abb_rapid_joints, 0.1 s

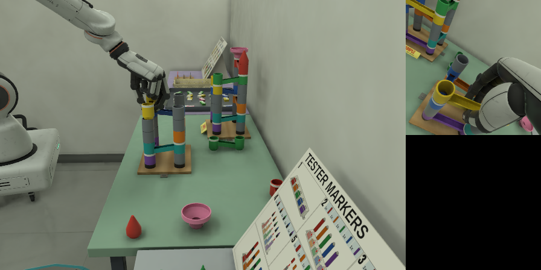R joints -22 -12 138 -51 35 64, 493 119 208, 1 6 -100, 96 -28 0, 17, tips 21 47 177, 33 84 178, 9 86 178, -14 61 80, -31 59 72. Torso joints 528. Base. Camera 359 -988 556, 26 89 -38, 96 -28 0
MoveAbsJ [-22.2,-12.4,137.7,-51.4,34.6,63.7], vmax, fine, tool0;
g_MoveTo 16.9;
Set_thumb [20.8,47.0,177.2];
Set_index [33.5,84.0,177.9];
Set_middle [8.7,86.4,177.7];
Set_ring [-14.0,60.9,79.5];
Set_little [-30.9,59.5,72.2];
Set_torso [528.3];
Set_base [0.0,0.0,0.0];

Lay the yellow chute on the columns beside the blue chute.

MoveAbsJ [-22.2,-13.0,137.3,-50.4,35.7,62.0], vmax, fine, tool0;
g_MoveTo 2.1;
Set_thumb [23.5,62.7,173.0];
Set_index [31.9,74.6,175.3];
Set_middle [8.1,81.4,175.9];
Set_ring [-14.4,60.7,79.0];
Set_little [-30.3,59.4,72.2];
Set_base [-0.1,0.3,0.0];
